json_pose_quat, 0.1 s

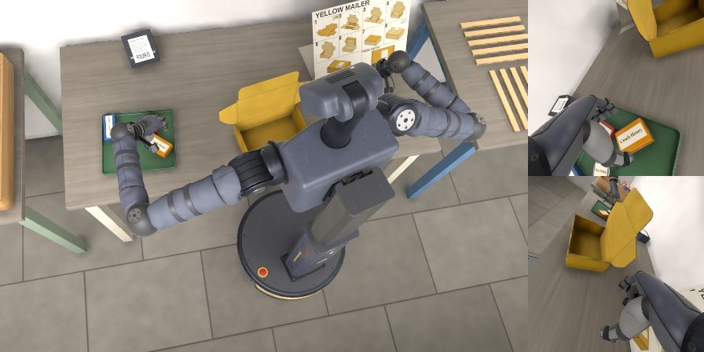R 302 -298 178, -2 0 -100, 56 83 -1, 49, tips 15 3 125, 15 90 126, 6 44 74, -10 40 66, -21 39 60. L 454 410 97, 0 0 -100, -57 82 0, 77, tips 15 -1 124, 21 -93 125, 4 -93 125, -13 -94 121, -28 -95 107. Base. Camera -282 426 1534, 29 -20 -94, -42 -90 6
{"right": {"position": [0.302, -0.298, 0.178], "rotation": [0.008, -0.295, -0.955, 0.002], "gripper": 0.049, "thumb": [0.015, 0.003, 0.125], "index": [0.015, 0.090, 0.126], "middle": [0.006, 0.044, 0.074], "ring": [-0.010, 0.040, 0.066], "little": [-0.021, 0.039, 0.060]}, "left": {"position": [0.454, 0.410, 0.097], "rotation": [0.001, -0.298, 0.955, 0.002], "gripper": 0.077, "thumb": [0.015, -0.001, 0.124], "index": [0.021, -0.093, 0.125], "middle": [0.004, -0.093, 0.125], "ring": [-0.013, -0.094, 0.121], "little": [-0.028, -0.095, 0.107]}, "base": [0.000, 0.000, 0.000]}

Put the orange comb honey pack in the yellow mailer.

{"right": {"index": [0.015, 0.091, 0.126]}, "left": {"position": [0.453, 0.411, 0.072], "gripper": 0.078, "thumb": [0.015, 0.000, 0.124], "ring": [-0.013, -0.095, 0.121]}}
